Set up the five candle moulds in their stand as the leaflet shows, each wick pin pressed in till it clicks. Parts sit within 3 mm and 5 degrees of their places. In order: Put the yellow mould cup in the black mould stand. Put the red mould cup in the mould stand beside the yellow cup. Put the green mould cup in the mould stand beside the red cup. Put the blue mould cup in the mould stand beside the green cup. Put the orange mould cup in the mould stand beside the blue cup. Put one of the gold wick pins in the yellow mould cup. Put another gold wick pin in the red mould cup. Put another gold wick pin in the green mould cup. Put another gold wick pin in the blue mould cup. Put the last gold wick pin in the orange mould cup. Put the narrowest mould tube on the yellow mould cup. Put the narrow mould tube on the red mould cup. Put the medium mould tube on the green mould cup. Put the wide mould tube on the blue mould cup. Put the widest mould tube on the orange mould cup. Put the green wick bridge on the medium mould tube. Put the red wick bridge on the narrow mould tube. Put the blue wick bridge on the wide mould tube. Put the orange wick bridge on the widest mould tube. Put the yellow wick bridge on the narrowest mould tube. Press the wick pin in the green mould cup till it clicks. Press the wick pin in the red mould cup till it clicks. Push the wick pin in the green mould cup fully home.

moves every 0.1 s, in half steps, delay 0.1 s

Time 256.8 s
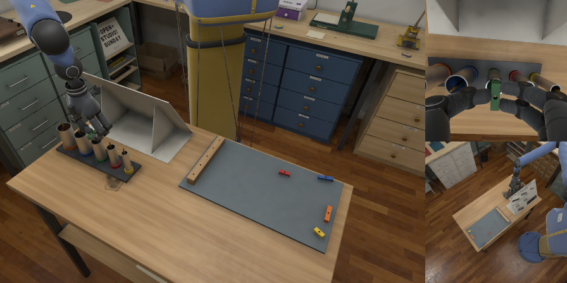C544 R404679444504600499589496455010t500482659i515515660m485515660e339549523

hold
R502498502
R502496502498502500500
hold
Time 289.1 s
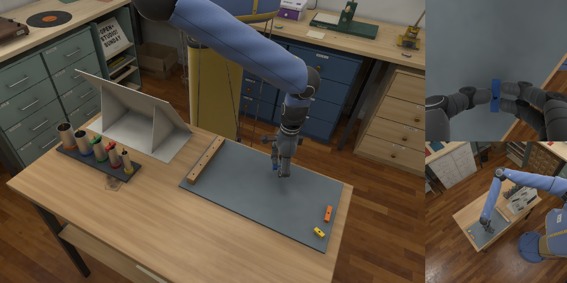C544 R564697426500600500500500600010t500482658i515515660m485515660e472552429

R396476504500482502500
R396474504502480502500
R396478506502480502500m500498499e405474515
R396478504502480500500e406472519
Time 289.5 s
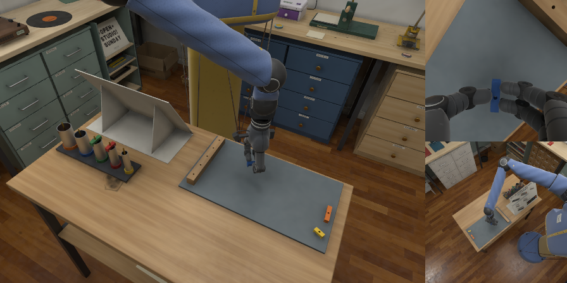C544 R541693426501600500485501599010t500482658i515515660m485515660e450545430

R398476504500480500500e408472524
R396476504500480502500e407472527
R396478504502478502500e407474531
R396476504502478502500e408476536
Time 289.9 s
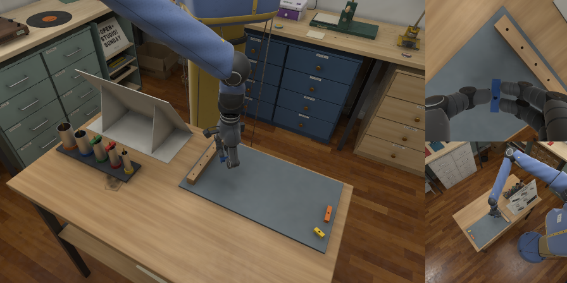C544 R517688427501600500470501595010t500482658i515515660m485515660e429538436

R396476504500480502500e405480541
R398476504500480500500e405484547
R396476506500478500500e406480552
R396478508500478502500
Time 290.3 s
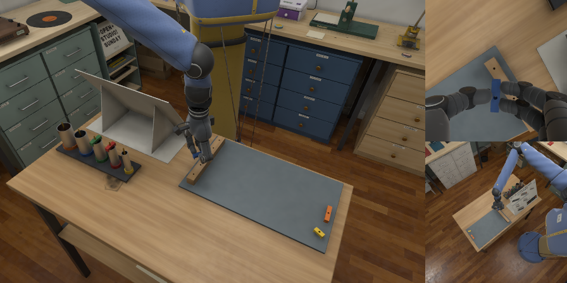C544 R494683427501600500454500589010t500482658i515515660m485515660e407533445

R398478510500478502500
R397480514502480502500
R397478516500480502500e411494570
R398480522500480502500e417496573
